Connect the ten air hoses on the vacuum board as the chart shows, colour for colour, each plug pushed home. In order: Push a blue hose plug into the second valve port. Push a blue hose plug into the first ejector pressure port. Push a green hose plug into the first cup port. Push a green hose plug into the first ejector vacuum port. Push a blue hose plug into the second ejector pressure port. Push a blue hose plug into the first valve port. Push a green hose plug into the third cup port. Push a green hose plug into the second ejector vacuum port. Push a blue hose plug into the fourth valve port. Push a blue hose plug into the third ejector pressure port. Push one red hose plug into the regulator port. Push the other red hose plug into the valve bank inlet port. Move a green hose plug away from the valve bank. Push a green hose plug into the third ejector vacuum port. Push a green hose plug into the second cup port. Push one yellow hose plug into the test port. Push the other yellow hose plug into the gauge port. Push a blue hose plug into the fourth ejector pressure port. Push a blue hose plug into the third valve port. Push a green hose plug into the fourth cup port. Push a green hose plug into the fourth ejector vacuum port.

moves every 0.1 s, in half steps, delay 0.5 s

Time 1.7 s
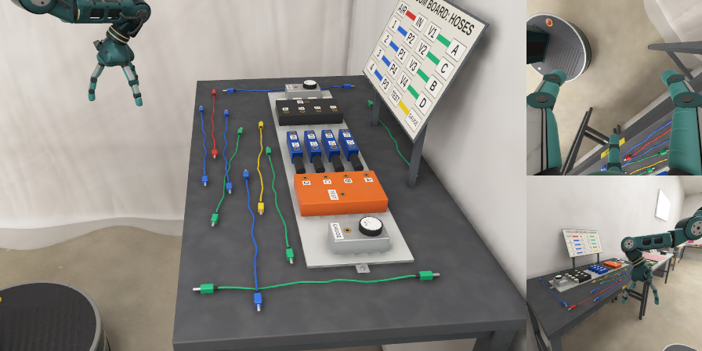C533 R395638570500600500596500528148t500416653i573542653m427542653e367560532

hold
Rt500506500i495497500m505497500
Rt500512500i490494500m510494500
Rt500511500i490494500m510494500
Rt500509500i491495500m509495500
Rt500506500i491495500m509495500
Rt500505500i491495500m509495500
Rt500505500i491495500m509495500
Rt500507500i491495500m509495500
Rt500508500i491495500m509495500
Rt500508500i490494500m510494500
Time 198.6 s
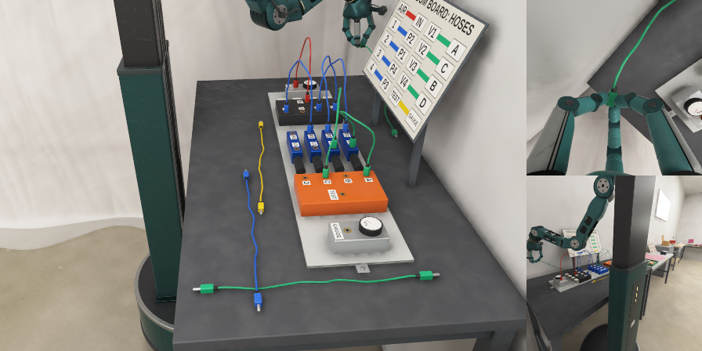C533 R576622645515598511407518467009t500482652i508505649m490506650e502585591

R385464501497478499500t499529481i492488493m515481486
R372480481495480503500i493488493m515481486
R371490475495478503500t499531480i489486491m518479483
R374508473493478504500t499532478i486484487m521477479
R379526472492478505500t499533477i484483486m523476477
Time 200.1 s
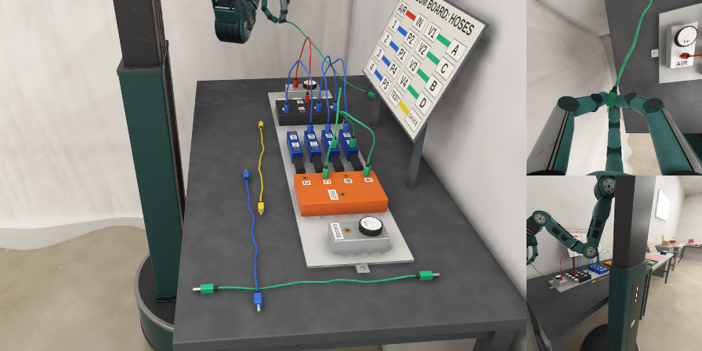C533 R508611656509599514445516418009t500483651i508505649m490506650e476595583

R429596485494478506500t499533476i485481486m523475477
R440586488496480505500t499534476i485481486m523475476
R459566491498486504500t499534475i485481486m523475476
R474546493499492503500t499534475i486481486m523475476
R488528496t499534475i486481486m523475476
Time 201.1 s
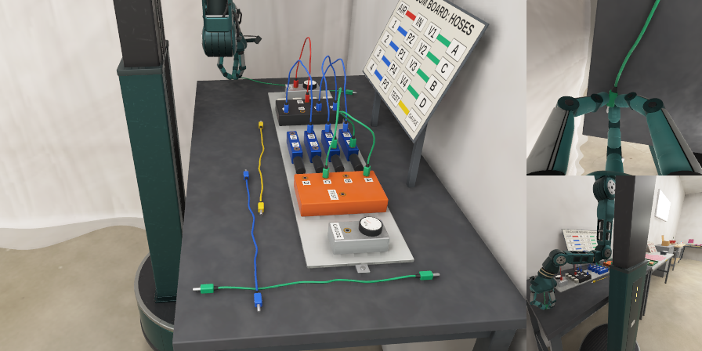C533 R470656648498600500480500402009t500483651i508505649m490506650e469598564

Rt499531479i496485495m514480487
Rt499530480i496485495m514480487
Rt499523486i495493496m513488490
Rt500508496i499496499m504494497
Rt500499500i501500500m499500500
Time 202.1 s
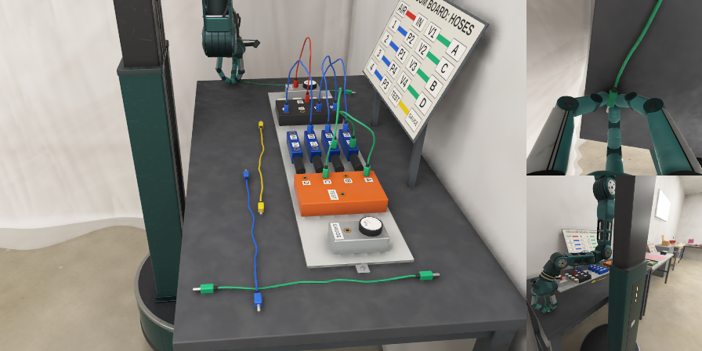C533 R469659647498600500481500402011t500482651i509505650m490506650e469598564

hold
Rt500499501m495503502
Ri503502501
hold
hold
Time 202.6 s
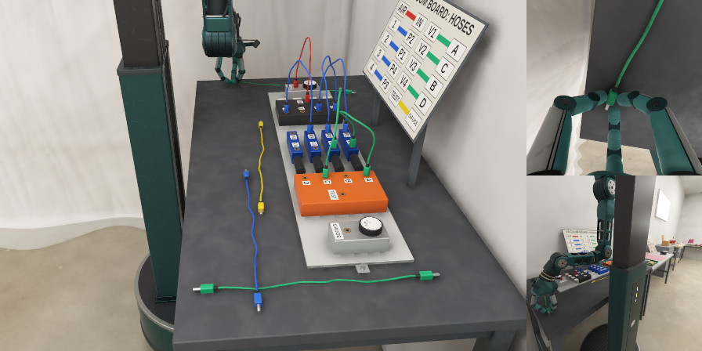C533 R469659647498600500481500402020t500478651i514508650m485509650e469598564

R500496500
R500492500
R500486500
R499480498
R500468500
R503460501t500503500i498499500m502499500
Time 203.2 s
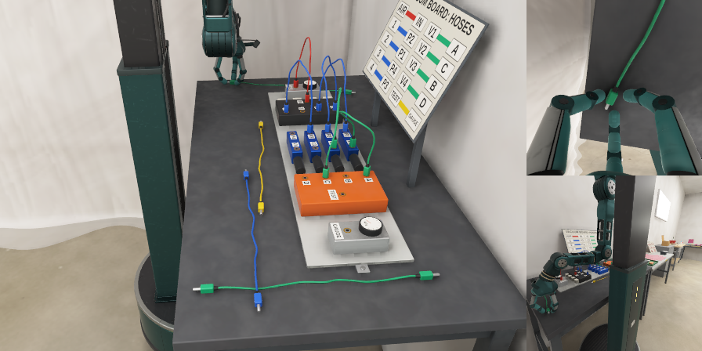C533 R469658647498600500481500402033t500475652i521512652m478512652e469598564

R514452500499508498500t500503499i496498499m504497498
R531450500497518495500t500513495i484491493m517490492
R558456499497536488500t500502500i498499500m502499500
R584470494496554482500t500507497i492495496m508495496
R603482492498566478500t500495503i506504504m493504504
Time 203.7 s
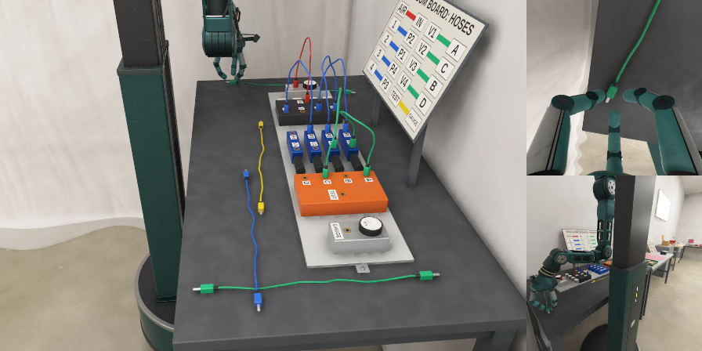C533 R469653648498600500481500402033t500475652i521512652m478512652e469598564

R612488491500572474500
R616488489502574470500
R616484489506572468500
R615484487508570467500
R615486484510568463500
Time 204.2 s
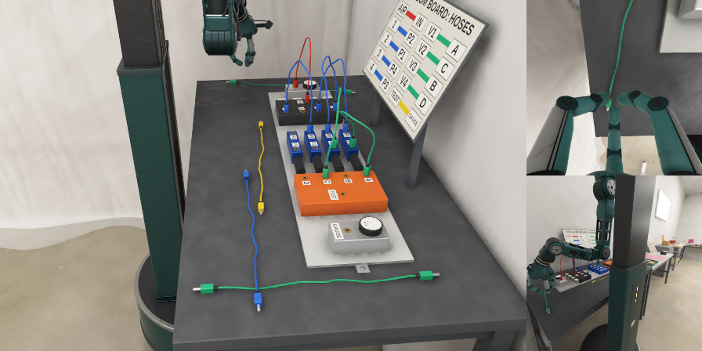C533 R484642647507600497452501412013t500484650i512507649m488507649e469598567

R617486483510566460500
R618486480510564456500
R618488473511562453500
R615488465511558453500
R604488463510550456500
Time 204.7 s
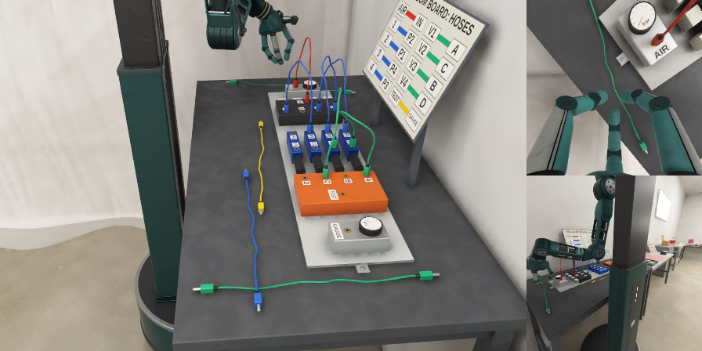C533 R512639644526596491413520454025t500479653i518510653m482510652e471597576

R588490464509542461500
R568494469507530470500
R547494477505520478500
R523496488501510487500
R507498496
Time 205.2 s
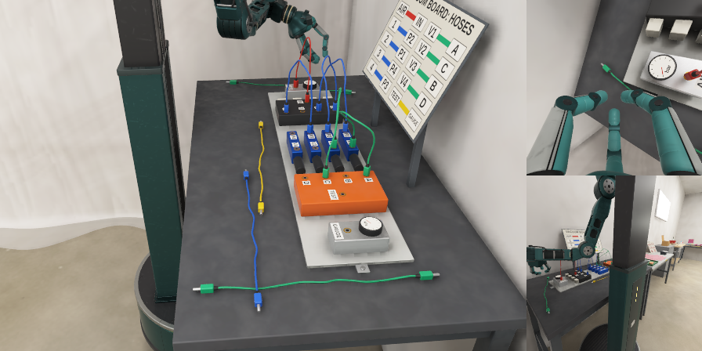C533 R546634636554581476420558514025t500479653i518510653m482510652e478593589

hold
R500500500500500500500
R500502500
R500510500e501508502
R500526500e501526502
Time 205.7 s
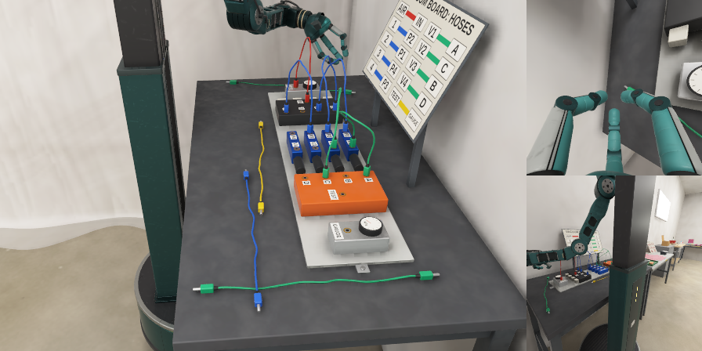C533 R560632630564570467438572532025t500479653i518510653m482510652e485589596

R500542500e501538502
R500552500e502540503
R501548502e502540503
R501544502e501542502
R500542500e500544500
R499538498e499544498
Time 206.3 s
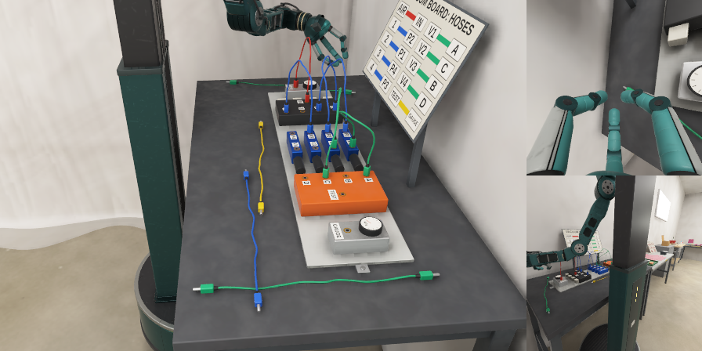C533 R560635630564569467438572532025t500479653i518510653m482510652e485591597

R499526498e498544497
hold
hold
hold
R500502500
